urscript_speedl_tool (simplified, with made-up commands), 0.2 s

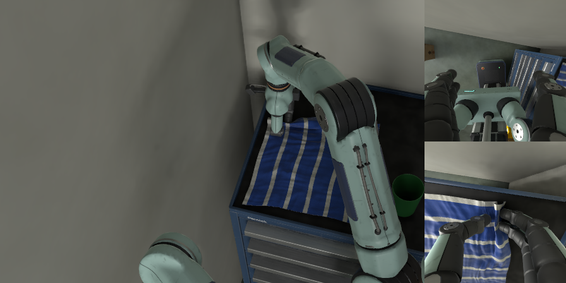R 7 1587 1050, 0 100 0, 24 0 97, 16, tips 0 -20 176, 15 18 178, -15 19 178. L -185 1330 438, 0 100 0, 8 0 100, 152, tips 0 92 177, 15 -91 178, -15 -91 178. Camera 2569, -9 84 53, 99 11 0

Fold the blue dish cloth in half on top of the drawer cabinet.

right: speedl(in_tool([0.003, -0.012, 0.001, 0.00, 0.00, 0.00]), a=5)
right: rq_move(240)
right: set_thumb([0.000, 0.010, 0.003])
right: set_index([0.000, -0.014, 0.000])
right: set_middle([0.000, -0.014, 0.000])
left: speedl(in_tool([0.000, 0.000, 0.000, 0.00, 0.00, 0.00]), a=5)
left: rq_move(0)
left: set_thumb([0.000, 0.000, 0.000])
left: set_index([0.000, 0.000, 0.000])
left: set_middle([0.000, 0.000, 0.000])
